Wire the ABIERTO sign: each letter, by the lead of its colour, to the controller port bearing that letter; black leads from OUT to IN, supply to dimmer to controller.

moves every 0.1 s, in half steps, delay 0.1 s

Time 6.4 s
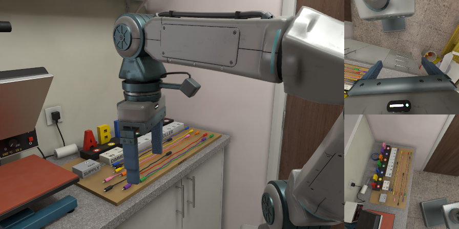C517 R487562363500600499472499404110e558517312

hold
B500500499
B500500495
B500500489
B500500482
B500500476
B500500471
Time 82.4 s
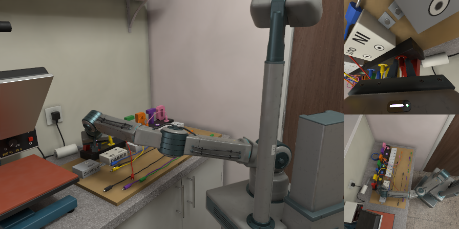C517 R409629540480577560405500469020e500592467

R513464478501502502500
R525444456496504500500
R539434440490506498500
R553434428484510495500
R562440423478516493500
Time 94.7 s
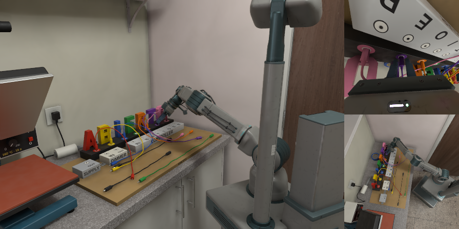C517 R477626630433575502497499400021e529575542

R560432451498518487500
R559436432497526481500
R551446416494532476500
R538460407493536472500
R530470404490540471500
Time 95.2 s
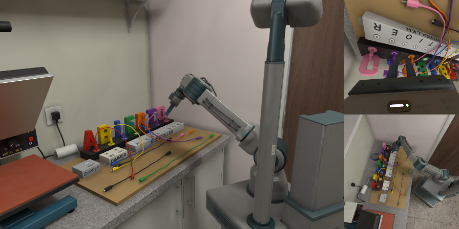C517 R491610616445583512478499403021e525557521

R520476402488540472500
R512482400485542471500
R505486401484542472500
R501490401482542473500e471520421
R497492401480542474500
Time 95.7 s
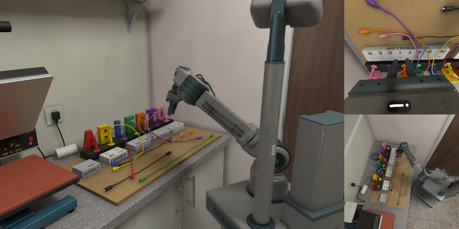C517 R496604590473595517443498418021e519552492

R492496401477542476500
R488498403476542479500
R487498404475542481503
R483500401473542482500e487520466
R483502401472542485500e497506472
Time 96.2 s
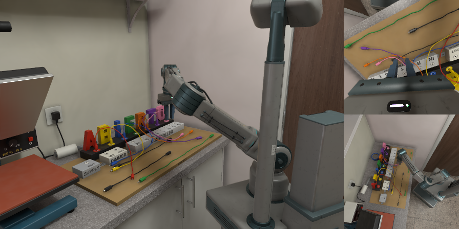C517 R494603563497600502416498446024e514557477

R480506404471542488500e519476477
R480508404470542490500e537452484
R480508407470542493500e544446489
R475512407468542494500e544450493
R476514409470542498500e541456493
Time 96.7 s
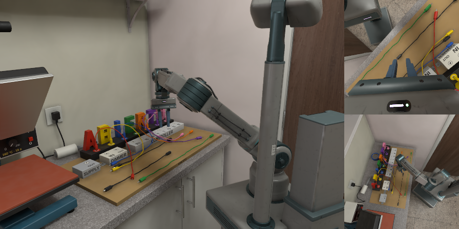C517 R490604540503597477402498479024e520550470

R474518410469542500500e536466486
R474522410470542502500e525480478
R471526412471542504500
R469532413471540508500
R471538416471540510500
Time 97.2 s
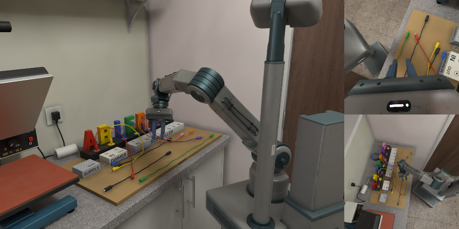C517 R482610512488585449402500522024e528542465

R470546423474540511500
R470552428475538513500
R472556440480532513500
R477556455485524510500
R484546472490516507500
